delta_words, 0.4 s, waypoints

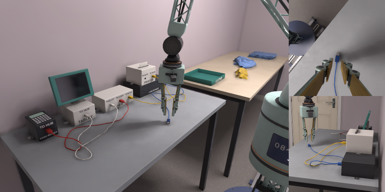R 133 470 911, 0 100 1, -99 0 16, 31. Camera 1358, 0 39 92, 100 -1 0

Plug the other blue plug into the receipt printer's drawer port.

R left 1 down 31 tipnear 1
